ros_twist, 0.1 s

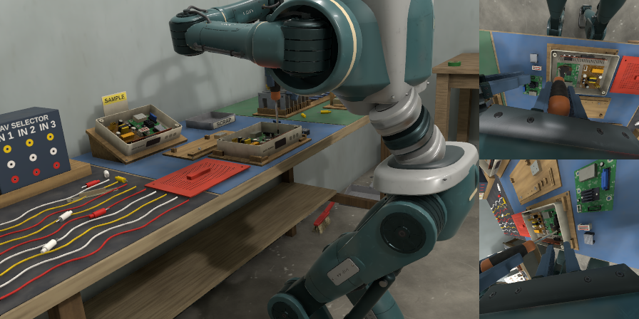R 344 -183 118, 0 67 -74, 0 -74 -67, 19. L 342 -94 172, -1 -1 -100, 14 99 -1, 29. Base. Camera -393 971 376, 61 -73 -31, -78 -62 -8

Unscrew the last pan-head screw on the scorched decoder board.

right_twist: {linear: {x: 0.000, y: 0.000, z: 0.000}, angular: {x: 0.00, y: 0.00, z: 0.00}}
right_gripper: {position: 0.019}
left_twist: {linear: {x: 0.003, y: -0.009, z: 0.002}, angular: {x: 0.02, y: 0.02, z: 2.21}}
left_gripper: {position: 0.000}
cmd_vel: {linear: {x: 0.000, y: 0.000}, angular: {z: 0.00}}
